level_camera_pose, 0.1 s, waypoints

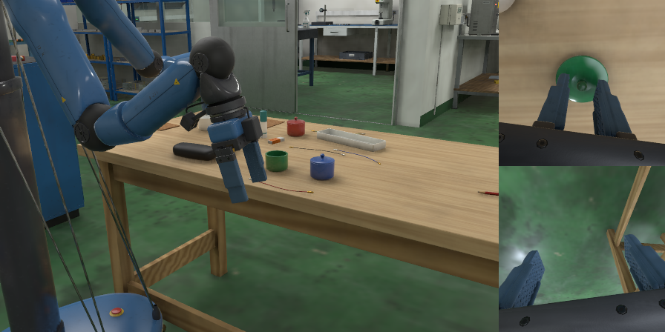R -9 301 804, 25 97 -9, 33 0 94, 94. L -176 417 1959, 0 100 0, -65 0 76, 30. Base. Camera 451, -1 31 95, 100 3 0
R498575451525597491533500594094 L456604740500600500435500576030 B500500500

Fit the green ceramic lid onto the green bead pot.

L456605740500600500435500576030
